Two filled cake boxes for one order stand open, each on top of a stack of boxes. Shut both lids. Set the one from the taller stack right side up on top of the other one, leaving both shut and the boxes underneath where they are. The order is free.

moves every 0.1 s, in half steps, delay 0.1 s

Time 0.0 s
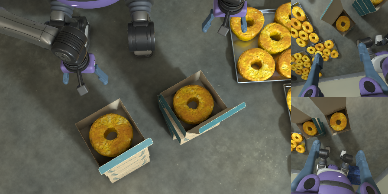C569 R444769366500600500400500504100e372717401 L546765403500600500400500504100e578694475

hold
Le502512499
Le507524504
Le508532502
L501504496500502500500e509540498
L505520481497510495500
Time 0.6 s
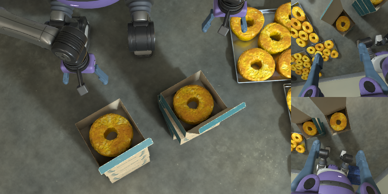C569 R444769366500600500400500504100e372717401 L546766403500600500400500505100e580701475

L510538463496518493500
L513552452496522491500e504646464
L513556445494524490500
L513560437493528488500
L514566433491530487500
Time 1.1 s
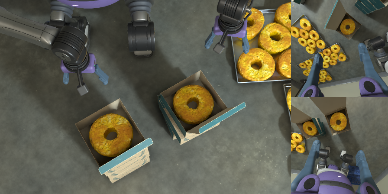C569 R444769366500600500400500504100e372717401 L550779390508600494404509526100e579733465

L515570430491532487500
L518570428492534485500
L518570426490534485500
L518570428489532487500
L516570428489532487500e469546471
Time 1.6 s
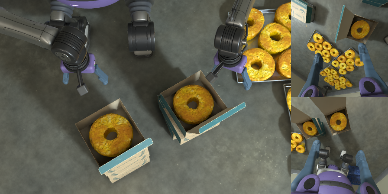C569 R444769366500600500400500504100e372717401 L554799370516597484418522552100e571749455

L518570428490534485500
L518570426490534485500
L518570426489534487500
L518572428489532487500
L517574432491530487500
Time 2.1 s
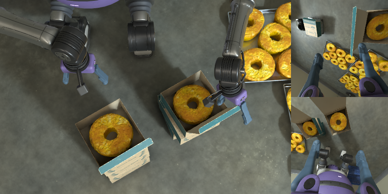C569 R444769366500600500400500504100e372717401 L559819350521593470441536572100e561760445

L516580442492526490500
L514586456494518492500
L512582472495510495500
L509572484
L507546491
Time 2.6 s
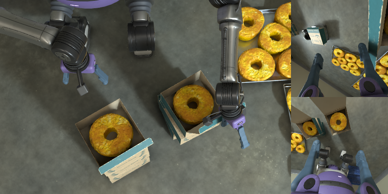C569 R444769366500600500400500504100e372717401 L561842340521591465455541579100e549767436

hold
hold
L502500501
hold
L492498514
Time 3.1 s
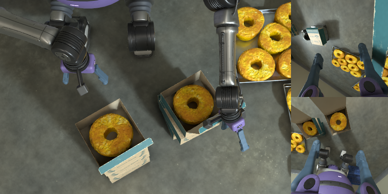C569 R444769366500600500400500504100e372717401 L562844339522591464455542579100e547767435

L480494536
L468494557
L456494575499500502500
L451498586501500502500
L449504588503500503500
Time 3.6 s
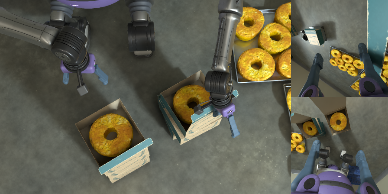C569 R444769366500600500400500504100e372717401 L552842356521591464454542578100e557768451

L449516586503500503500
L451528586505500504500
L452540582
L456550575506500502500
L458562569505500504500
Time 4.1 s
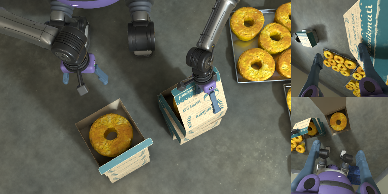C569 R444769366500600500400500504100e372717401 L538851379519593467453538580100e561769464

L464570563505500504500
L468580556
L475586545504500501500
L480582534505500504500
L488568522
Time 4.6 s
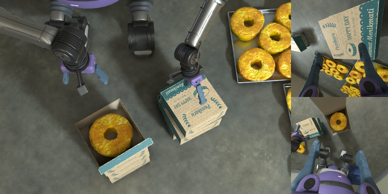C569 R444769366500600500400500504100e372717401 L531873393517594471452533581100e553778469

L492542512502500501500
L496516505
hold
hold
L476490496500500500460
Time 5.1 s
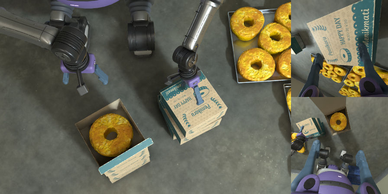C569 R444769366500600500400500504100e372717401 L530878395517595472452533582100e551780469

L451480491500500500460
L428472489500500500460
L416466487
L409464485500500500460
L407464485500500500460
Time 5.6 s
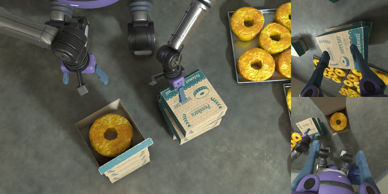C569 R444769366500600500400500504100e372717401 L510870392516595472452533582044e544785466

L406464487500500500472
L407464485e455520469
L407466485
L407468483
L406472480
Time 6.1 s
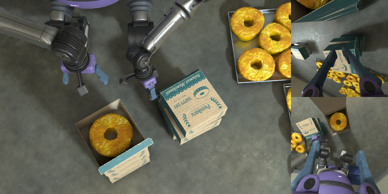C569 R444769366500600500400500504100e372717401 L484861387516594472452533582016e530791458

L404478480
L404484478
L405488476
L404494471500498500500
L404498471
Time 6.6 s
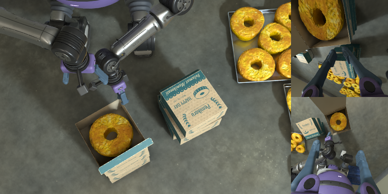C569 R444769366500600500400500504100e372717401 L457857381517595472452533581016e508793448

L407500470
L412504472
L435516480e441478465
L463526490e469480471
L487518496e490490485
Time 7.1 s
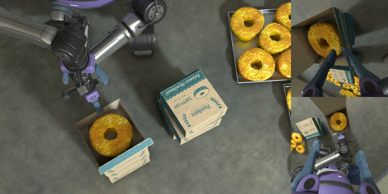C569 R444769366500600500400500504100e372717401 L437860374517594472452533581016e488788438

L496506499
hold
hold
hold
Le508492488
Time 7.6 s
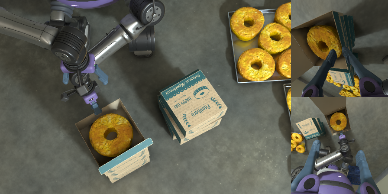C569 R444769366500600500400500504100e372717401 L437861374517595472452533581016e488788438

L500500500e516484471
Le518480465
Le515480467
Le513478466
L500504500e509478469
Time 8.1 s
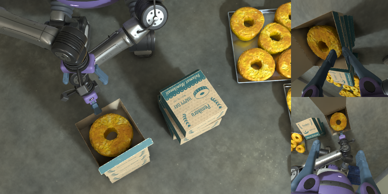C569 R444769366500600500400500504100e372717401 L437861374517594472452533581016e492782429

L500520500e496486484
L501534498
L500538500
L499536502
L497534503
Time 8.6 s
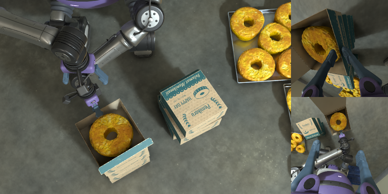C569 R444769366500600500400500504100e372717401 L437869374517595472452533581016e488781428

L499530502
L500518500
hold
hold
hold
L500500500500500500484
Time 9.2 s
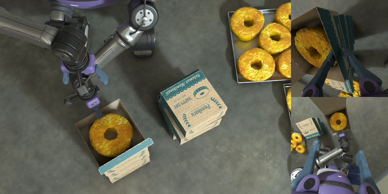C569 R444769366500600500400500504100e372717401 L437873374517595472452533581016e485781429

hold
hold
hold
hold
hold
L500498500
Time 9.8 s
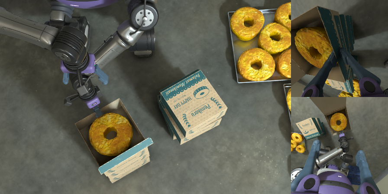C569 R444769366500600500400500504100e372717401 L437873374516595473452532581002e485781429

L500486500495500496500
L500472500491500495500
L499464498489500495500
L501464498491500493500
L499476498493500496500
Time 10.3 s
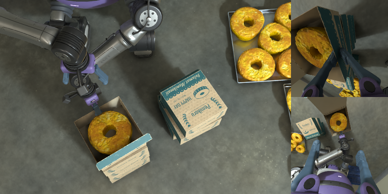C569 R444769366500600500400500504100e372717401 L436867375519593468453537580002e489782429

hold
L500498500
L500498500497500497500
hold
L501496502
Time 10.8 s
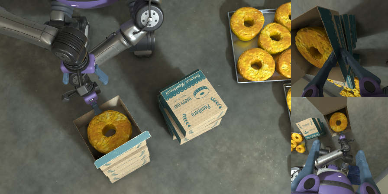C569 R444769366500600500400500504100e372717401 L437866374520593467453538580002e489782429

L520496510494500498500
L543498518
L567500529497500497500
L581498539e594506513
L594498543
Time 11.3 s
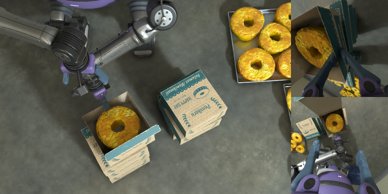C569 R444769366500600500400500504100e372717401 L450866381520592466453539579002e506784431

L596498543
L598500544
L598498544
L597498546
L595500545
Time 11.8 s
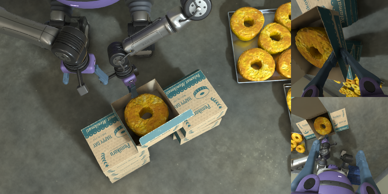C569 R444769366500600500400500504100e372717401 L477866393520592466453539579002e533782440

L596500543e582468533
L598498544499502498500e578462534
L598498544
L596498543
L594498543
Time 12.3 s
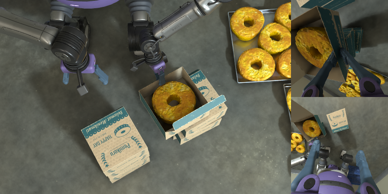C569 R444769366500600500400500504100e372717401 L504867406519592466454539580002e554771451

L588502541
L564514530498500499500
L539526517502500501500
L517528507506500502500
L504520501505500504500
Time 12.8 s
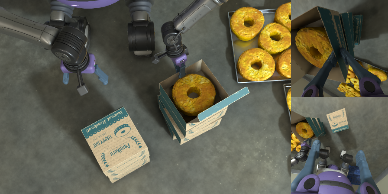C569 R444769366500600500400500504100e372717401 L519872413518594470453535581002e562766457

L499510498502500501500
hold
hold
L502498501
L502502501500500500510
hold
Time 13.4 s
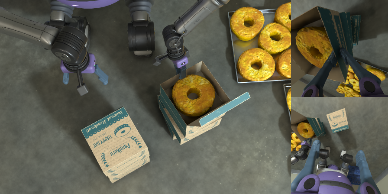C569 R444769366500600500400500504100e372717401 L519873412516595472453532582004e561766456

hold
L499500502
L500494500
L500472500
L501446498
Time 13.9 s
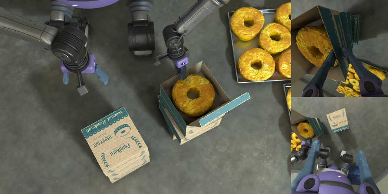C569 R444769366500600500400500504100e372717401 L519871413516594472453533582016e562765457

L504420493
L509406482e536442496
L521410462
L532422443
L540430430
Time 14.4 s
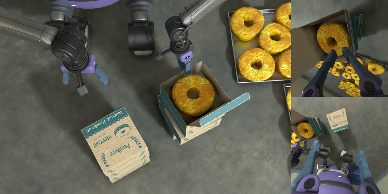C569 R444769366500600500400500504100e372717401 L524848404516594471453533582016e571751456

L543434427
L543436427
L543436427
L543436427
L542436424
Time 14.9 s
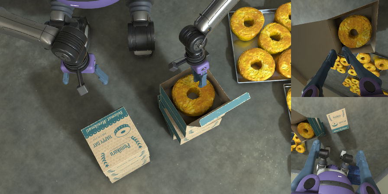C569 R444769366500600500400500504100e372717401 L536830384516595472453533582016e574741453

L544436425
L543436427
L541436426
L541438426
L544450425
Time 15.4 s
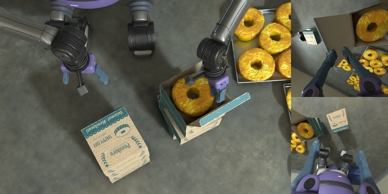C569 R444769366500600500400500504100e372717401 L547812364516595472453532582016e573737448

L544472423
L539516432e475512456
L531556448
L523568463
L515562477
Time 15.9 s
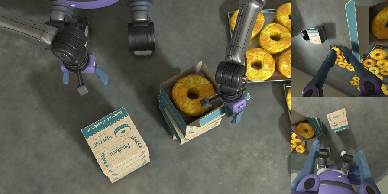C569 R444769366500600500400500504100e372717401 L557818347516595472453532582016e566742437

L507536489
hold
L500502500
hold
L498502506
